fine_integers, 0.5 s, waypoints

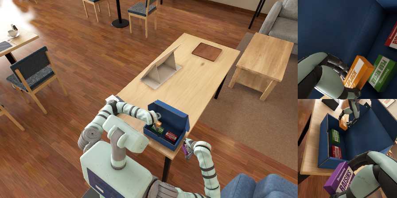R 427 -208 152, 0 0 -100, 65 76 0, 57, tips 13 3 105, 18 73 105, 4 73 105. L 506 78 119, 1 29 -96, -99 14 3, 31, tips 13 -17 104, 18 -60 105, 3 -60 106. Base. Camera -112 -298 1195, 54 37 -76, 56 -83 -1
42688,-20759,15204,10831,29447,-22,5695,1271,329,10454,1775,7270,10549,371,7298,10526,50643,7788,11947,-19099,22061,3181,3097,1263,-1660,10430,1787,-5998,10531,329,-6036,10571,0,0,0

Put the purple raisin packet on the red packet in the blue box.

42686,-20805,15205,10828,29449,-16,4197,1360,2033,10361,1688,6249,10449,342,6600,10492,52048,5384,6244,-20175,20438,3571,1631,1436,-3249,10118,1716,-4949,10275,262,-5448,10372,8,-13,-3
